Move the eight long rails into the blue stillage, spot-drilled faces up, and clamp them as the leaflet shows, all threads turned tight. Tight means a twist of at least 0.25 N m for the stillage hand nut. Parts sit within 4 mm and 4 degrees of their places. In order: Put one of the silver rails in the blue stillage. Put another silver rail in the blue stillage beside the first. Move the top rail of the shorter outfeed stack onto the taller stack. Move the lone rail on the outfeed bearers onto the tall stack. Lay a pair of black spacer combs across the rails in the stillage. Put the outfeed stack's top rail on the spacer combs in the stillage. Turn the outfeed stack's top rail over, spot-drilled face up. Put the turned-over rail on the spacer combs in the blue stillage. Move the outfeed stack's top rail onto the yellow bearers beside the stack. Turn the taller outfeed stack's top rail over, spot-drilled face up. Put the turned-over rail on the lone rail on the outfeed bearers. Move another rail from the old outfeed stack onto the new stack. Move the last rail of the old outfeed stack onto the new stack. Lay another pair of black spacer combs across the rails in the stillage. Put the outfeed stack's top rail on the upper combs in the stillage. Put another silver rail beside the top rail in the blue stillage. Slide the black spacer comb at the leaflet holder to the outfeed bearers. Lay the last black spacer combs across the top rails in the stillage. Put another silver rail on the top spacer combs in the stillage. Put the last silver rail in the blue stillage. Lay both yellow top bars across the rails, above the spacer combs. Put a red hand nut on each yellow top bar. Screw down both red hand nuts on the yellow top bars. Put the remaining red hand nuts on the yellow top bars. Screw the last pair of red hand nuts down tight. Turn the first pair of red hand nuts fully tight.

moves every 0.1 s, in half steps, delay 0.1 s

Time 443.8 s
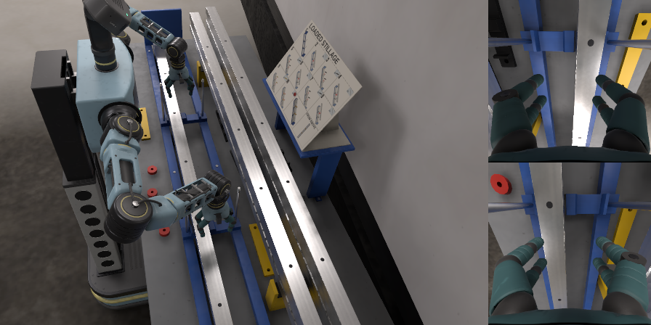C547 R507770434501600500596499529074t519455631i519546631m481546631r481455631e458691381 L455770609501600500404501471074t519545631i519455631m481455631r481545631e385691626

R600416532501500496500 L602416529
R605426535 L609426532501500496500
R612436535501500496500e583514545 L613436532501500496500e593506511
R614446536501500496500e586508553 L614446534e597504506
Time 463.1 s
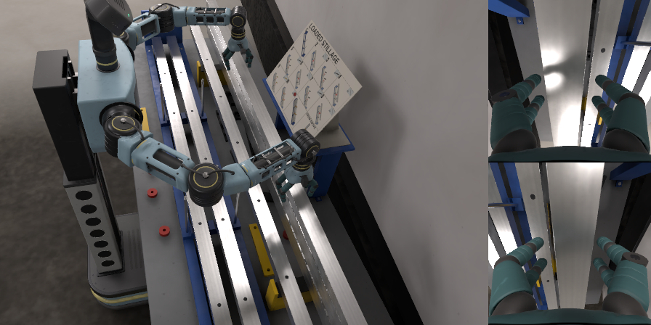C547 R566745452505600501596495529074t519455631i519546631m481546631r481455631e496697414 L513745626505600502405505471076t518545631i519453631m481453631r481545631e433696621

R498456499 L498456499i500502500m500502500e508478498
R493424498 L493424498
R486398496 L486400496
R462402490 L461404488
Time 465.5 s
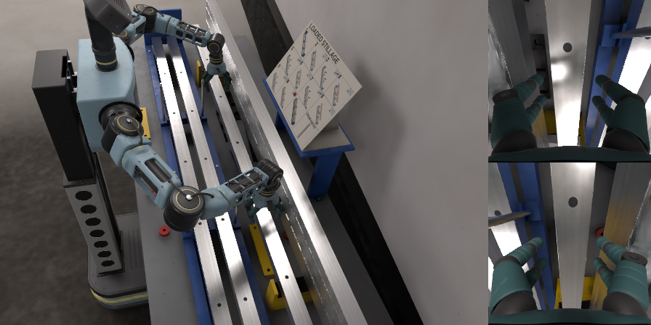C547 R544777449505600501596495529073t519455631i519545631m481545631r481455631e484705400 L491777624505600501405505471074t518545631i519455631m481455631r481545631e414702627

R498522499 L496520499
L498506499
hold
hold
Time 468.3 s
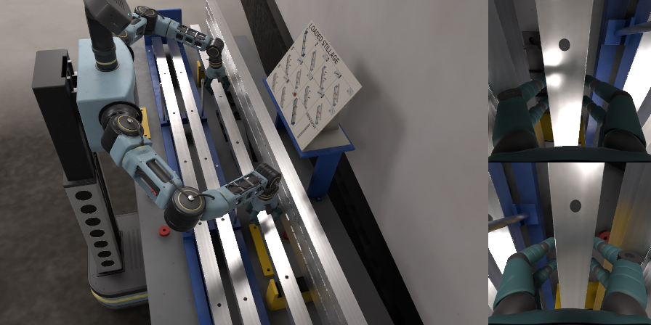C547 R543780449505600501596495529043t519476630i519536631m481536631r481476631e484706400 L491780624504600501404505471044t519524630i519465631m481465631r481524631e414703627

R485382492 L487382491
R487354489500500500500 L487352489500500500500
R493344491501500502500e505458496 L493344491
R500344492e506460498 L500344492499500502500
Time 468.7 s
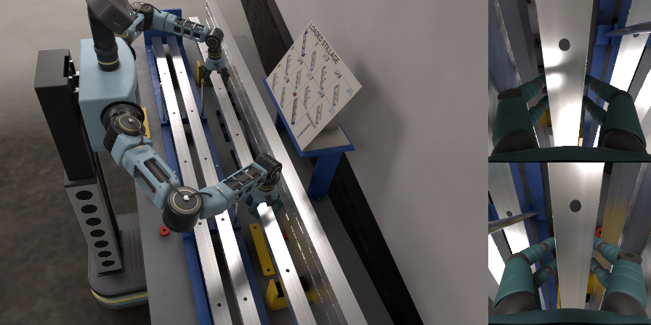C547 R542762448505600501596495529043t519476630i519536631m481536631r481476631e482700396 L489762623505600502404505471044t518524630i519465631m481464631r481524631e410697628

R500350494e512460505 L502350493
R509354495499500502500 L511354495499500502500e531466500
R522360498 L522360498
R551384504499500502500 L551382504499500502500
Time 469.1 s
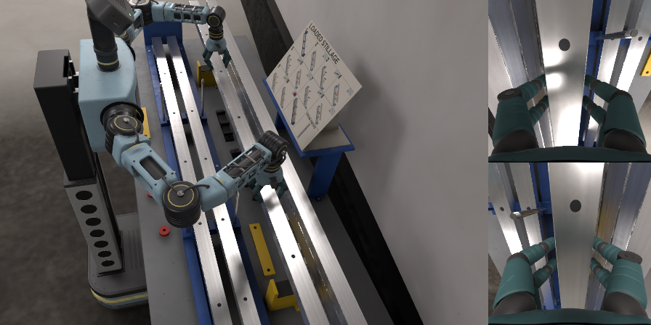C547 R543739447503600501596497529043t519476630i519536631m481536631r481476631e484694397 L490739622503600501404503471044t518524630i519465631m481464631r481524631e413692628

R585420515499500504500 L585420513
R608460521500500500500 L609460519
R613488524501500496500 L612490522503500495500
R588500519502500491500 L590498518504500493500
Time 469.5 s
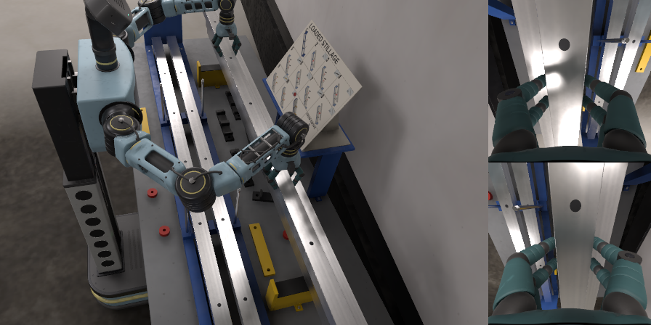C547 R557728450501600500596499529043t519476630i519536631m481536631r481476631e495691411 L505728625501600500404501471044t519524630i519465631m481464631r481524631e431690623

R551496511 L550496509504500491500
R515490502502500491500 L517490501
hold
hold
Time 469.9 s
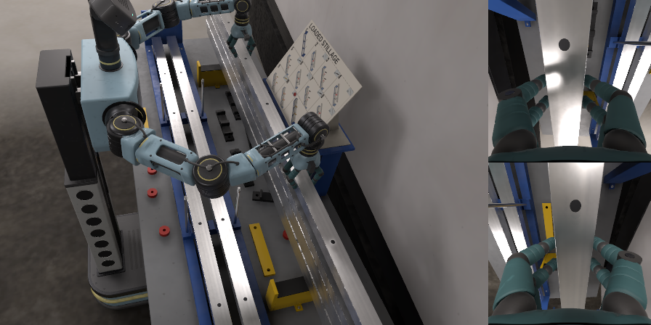C547 R567729452504600501596496529043t519476630i519536631m481536631r481476631e498691416 L515729627504600501404504471044t518524630i519465631m481464631r481524631e436690620

R496492499 L496490499501500498500
L498492499
hold
R493492498 L493492496
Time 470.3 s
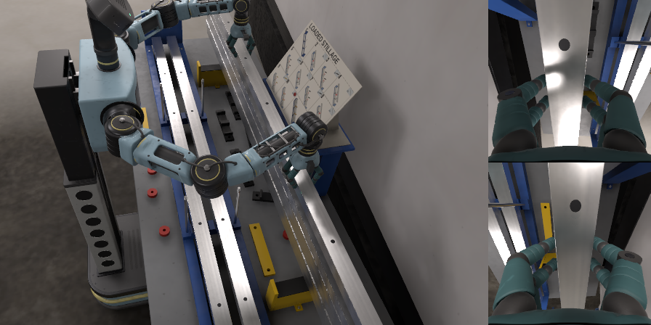C547 R568729452505600501596495529043t519476630i519536631m481536631r481476631e498691416 L515729627504600501404505471044t518524630i519465631m481464631r481524631e436690620

R484504496 L484504494
R479520493 L479520491
R482528495 L481526493
R489524497 L488522493
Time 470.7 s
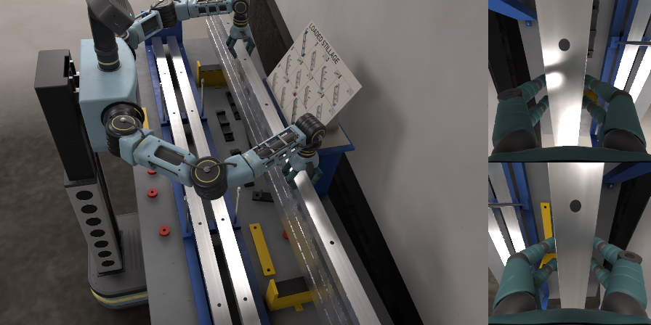C547 R566732452505600501596495529043t519476630i519536631m481536631r481476631e496693414 L513732626505600502404505471044t518524630i519465631m481464631r481524631e434692621

R491512498 L493510496
hold
hold
hold
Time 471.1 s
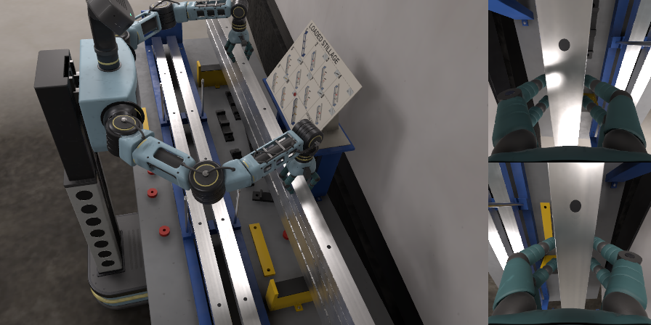C547 R566735451505600501596495529043t519476630i519536631m481536631r481476631e496694413 L513735626505600502404505471044t518524630i519465631m481464631r481524631e433693621

L495492497
hold
R496502499t500512496i500479496m500479496r500520493 L495502497t500487496i500521496m500521496r500480493
Rt500499500i500499500m500499500r500500499 Lt500499500i500499500m500499500r500499500
Rt500498500i500502500m500502500r500498500 Lt500502500i500498500m500498500r500502500
Rt500496500i500504500m500504500r500496500 Lt500504500i500497500m500497500r500504500
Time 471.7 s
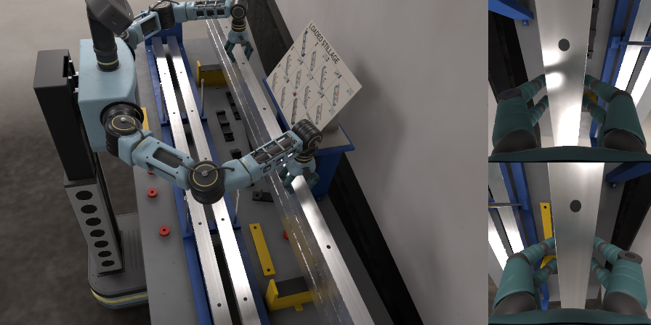C547 R566735451505600502596494529046t519475630i519538631m481538631r481475631e496694414 L513735626505600502404506471047t518525631i519462631m481462631r481525631e433693621

Rt500487500i500508500m500508500r500486500 Lt500514500i500492500m500492500r500515500
Rt500487501i500509500m500509500 Li500491500m500491500
Ri500504500m500504500 Li500496500m500496500r500510500
Rt500497500i500497500m500497500r500496500 Li500503500m500503500
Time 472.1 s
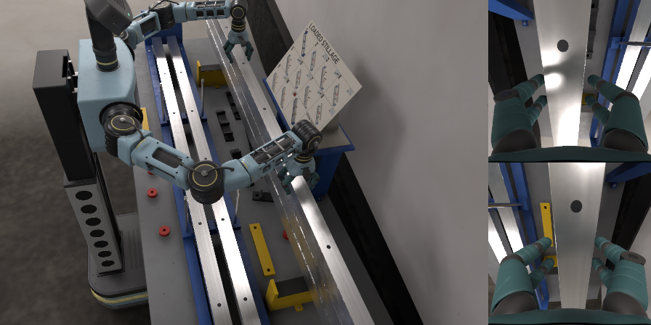C547 R565735451505600502596495529066t519463631i519545631m481545631r481463631e496694414 L513735626505600501404505471067t518537631i519455631m481454631r481537631e434693621

R496484499i500493500m500493500 L498484499i500507500m500507500r500501500
R496458499 L498458499
R484442509499488496500e501476498 L492442486503512497500e499476502
R464444521498470492500 L481444462507532494500
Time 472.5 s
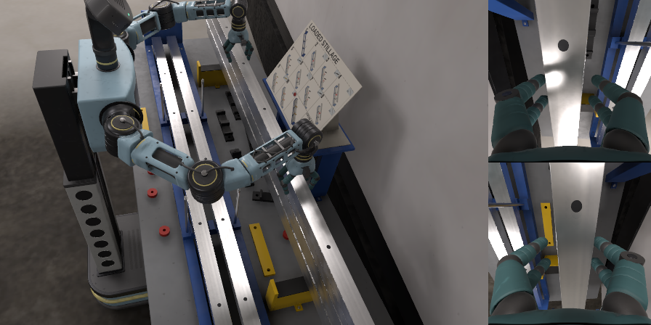C547 R565732451505600502596495529062t519461631i519540631m481540631r481461631e496692414 L513732626505600502404505471063t518539631i519460631m481460631r481539631e434691621

R443460533496450487500 L471460440510550491500
R428474541496440485500 L465474427512562490500
R425486544495434483500 L464484423514566490500
R424492546493432483500 L465492421516568489500
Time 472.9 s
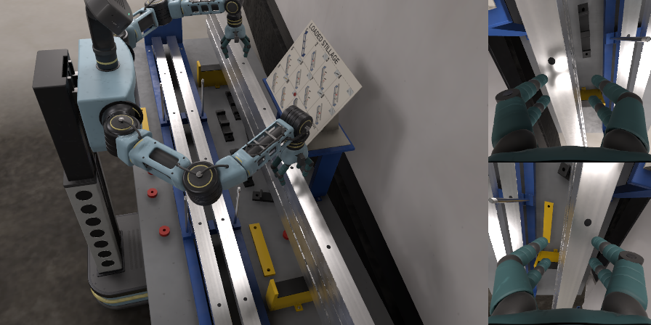C547 R557726457513599501584488554061t519461631i519539631m481539631r481461631e493691407 L509726617511599505401511499062t518539631i519461631m481461631r481539631e428690624

R426498546493432483500 L465498421516568489500
R424504548493432483500 L465504419516568489500
R424512546491432484500 L463512419516568491500
R422520547489432482500 L463520419519568493500
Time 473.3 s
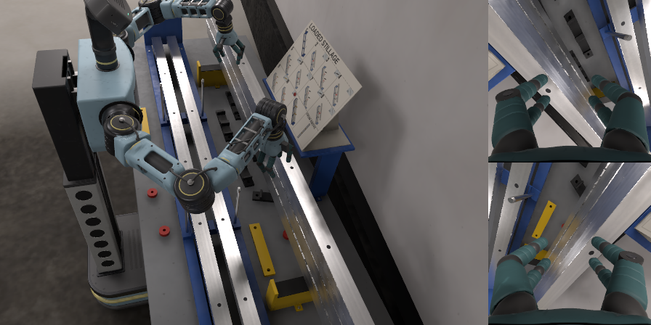C547 R545725465522597504556484581061t519461631i519539631m481539631r481461631e489692402 L503725604521597509409516537062t518539631i519461631m481461631r481539631e422691626

R422528547487432483500e487502483 L463528419521566492500e484502502
R424534546486434481500 L463534419523566492500
R424538546484434482500 L465540419523566492500
R424544546484434482500 L465544419523566493500
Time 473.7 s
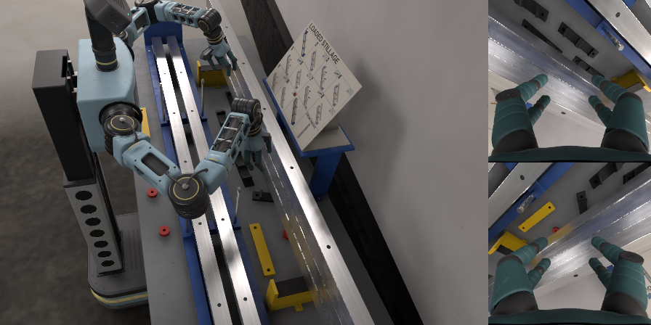C547 R533730473531595506519487597061t519461631i519539631m481539631r481461631e486693400 L498730591530595512430513570062t518539631i519461631m481461631r481539631e419692627

R426548546484436482500 L463546421523564493500
R428548545484438482500 L464548423523562493500
R439540536487448483500 L469538436519552495500
R459524524493466490500 L480526458513534496500
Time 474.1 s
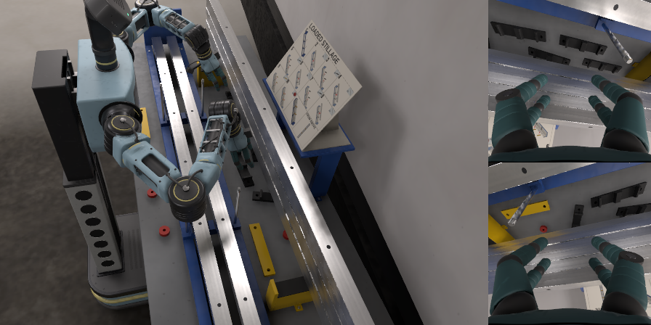C547 R521738480539592510482497598061t519461631i519539631m481539631r481461631e487696400 L492738578538592513460504592062t518539631i519461631m481461631r481539631e420694626

R479512512496482495500 L490512478
L495504491502506499500
hold
hold
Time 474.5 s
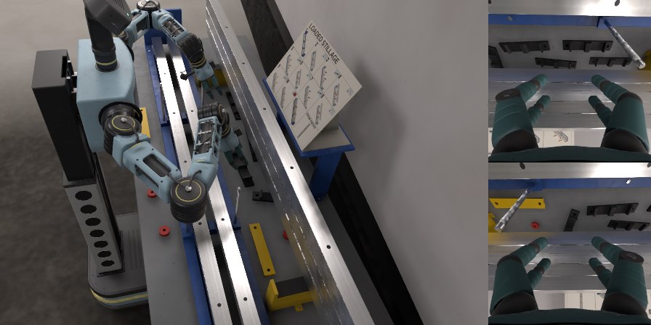C547 R518740483541591512471500596061t519461631i519539631m481539631r481461631e487697401 L491740574540591513471500596062t518539631i519461631m481461631r481539631e420695626

hold
R500490477504522505500 L512526484494478502500t500497501i500504500m500504500r500496500
R505480457506544513500 L524552468487456506500t500489499i500516498m500516498r500484498
R508474440509560516500 L537574454484438509500t500495500i500507500m500507500r500494500
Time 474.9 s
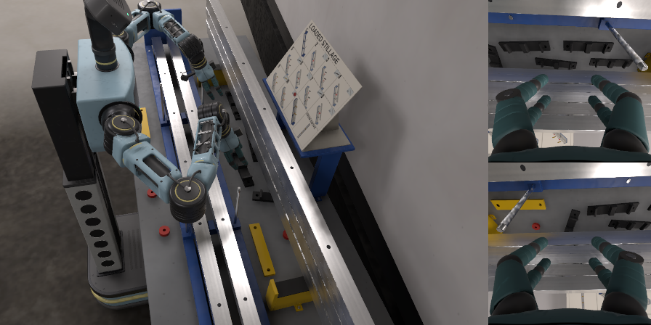C547 R518739480539591510480498598061t519461631i519539631m481539631r481461631e486696399 L492744572538591514462502592053t518535631i519466631m481466631r481534631e425697625

R509472437509566518500 L540580449482432509500t500501500i500498500m500498500r500502500e593542453
R509472435509566518500 L540582449482430509500e585542449
R506472434509568518500 L538582450481430507500e576544445
R505472436509568518500 L538582450481430507500
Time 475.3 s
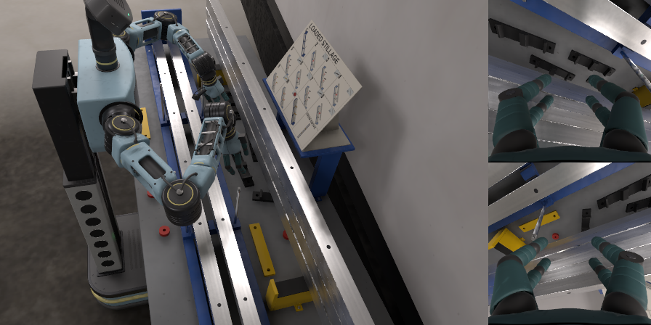C547 R520735469532595502518492598061t519461631i519539631m481539631r481461631e482694396 L499757564526595517429507570055t518535631i519465631m481465631r481535631e439704617

R507472436509568518500 L538580450481430507500
R507472436510566520500 L540580451481430507500
R509472435510566520500 L540582451481430507500
R509472435509566518500 L538582452481430507500
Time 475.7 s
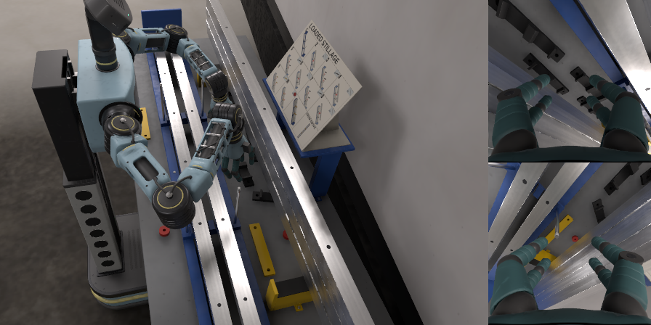C547 R521730458520598497555491583061t519461631i519539631m481539631r481461631e478692392 L506771556514598515407508536056t518536631i519464631m481464631r481536631e449712606

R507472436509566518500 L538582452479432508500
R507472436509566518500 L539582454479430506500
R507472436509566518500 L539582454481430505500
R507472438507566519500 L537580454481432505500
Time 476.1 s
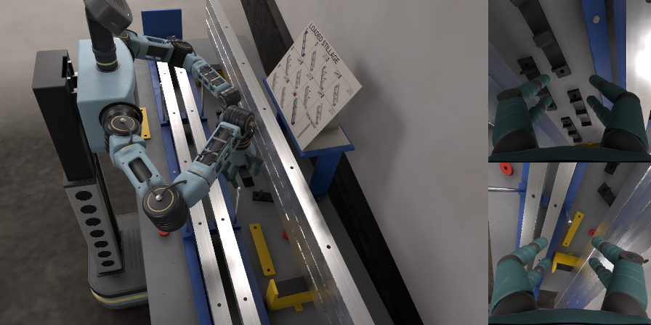C547 R522726448509600498583494556061t519461631i519539631m481539631r481461631e474691389 L512785547504600508400505496056t518536631i519464631m481464631r481536631e454721595

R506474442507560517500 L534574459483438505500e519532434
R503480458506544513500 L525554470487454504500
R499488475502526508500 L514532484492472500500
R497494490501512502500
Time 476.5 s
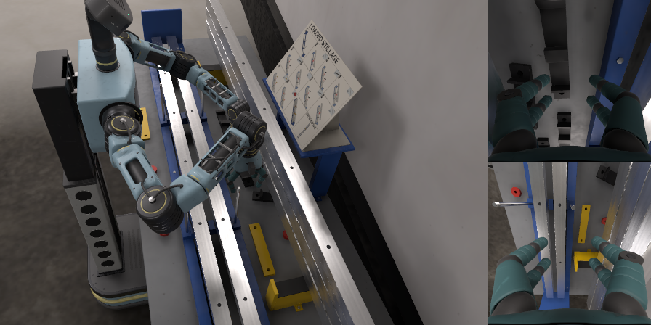C547 R523723439500600500595500530061t519461631i519539631m481539631r481461631e471690388 L517795541499600501406500467056t518536631i519464631m481464631r481536631e456725586

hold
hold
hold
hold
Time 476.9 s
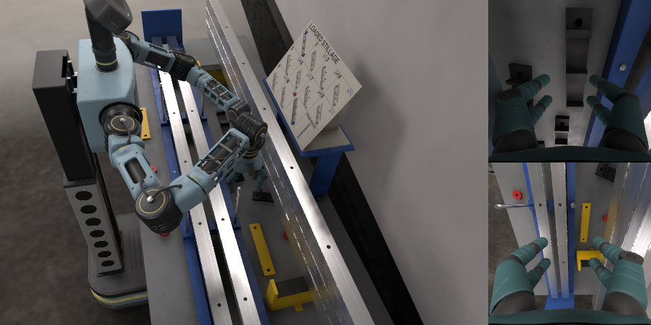C547 R523722439500600500596500529061t519461631i519539631m481539631r481461631e471690387 L517796541500600500406500465056t518536631i519464631m481464631r481536631e456726586

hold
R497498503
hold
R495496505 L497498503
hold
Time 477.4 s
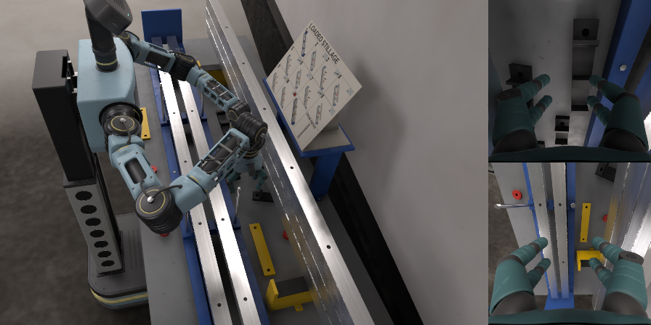C547 R523722439500600500596500529061t519461631i519539631m481539631r481461631e471690387 L517796541500600500406500466056t518536631i519464631m481464631r481536631e456726586

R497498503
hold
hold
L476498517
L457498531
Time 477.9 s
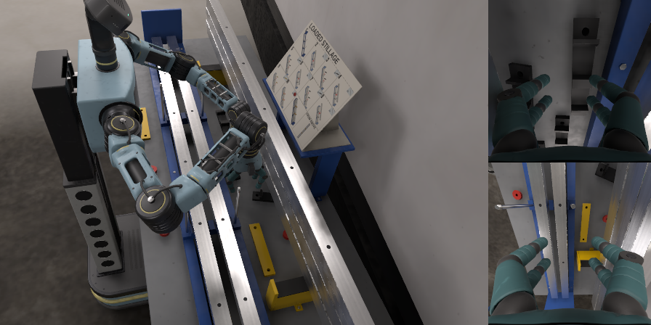C547 R523722439500600500596500529061t519461631i519539631m481539631r481461631e471690388 L517796542500600500406500466056t518536631i519464631m481464631r481536631e456726587

L455500533
L469500523
hold
hold
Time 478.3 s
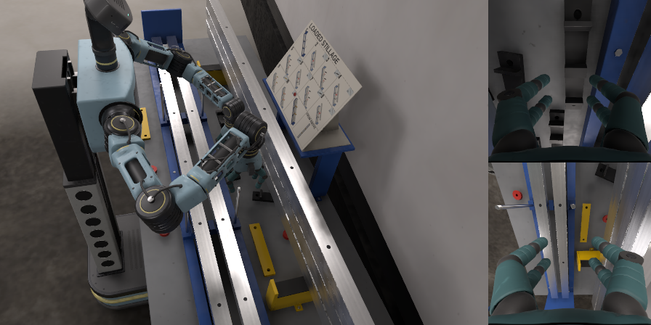C547 R523722440500600500596500529061t519461631i519539631m481539631r481461631e471690388 L511796546501600500406501466056t518536631i519464631m481464631r481536631e452726593

hold
L496498501
hold
hold
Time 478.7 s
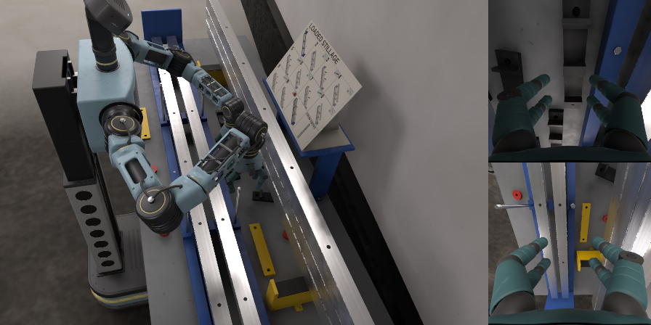C547 R523722439500600500596500529061t519461631i519539631m481539631r481461631e471690388 L511796546500600500406500466056t518536631i519464631m481464631r481536631e452726593

hold
L496524501
L496548499
L496562499
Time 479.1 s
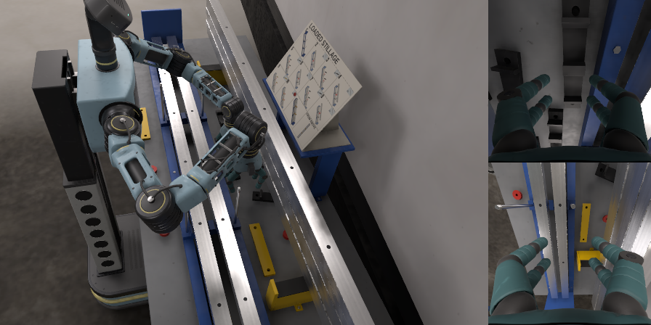C547 R523722439500600500596500529061t519461631i519539631m481539631r481461631e471690388 L511797546500600500406500466056t518536631i519464631m481464631r481536631e451727592

L496558499500500500500
L496548501
L496540501
L498526501
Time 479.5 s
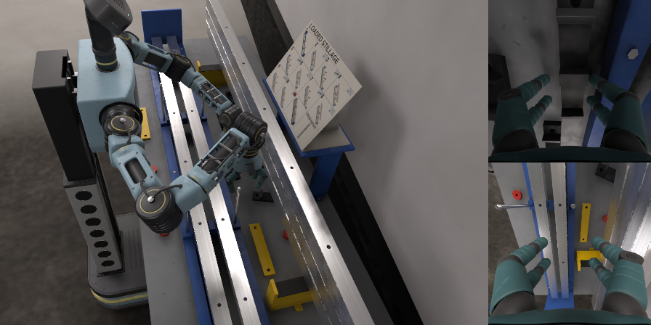C547 R523722439500600500596500529061t519461631i519539631m481539631r481461631e471690388 L511807546500600500406500465056t518536631i519464631m481464631r481535631e451730589

hold
Lt500501500r500505500
hold
Lr500506500
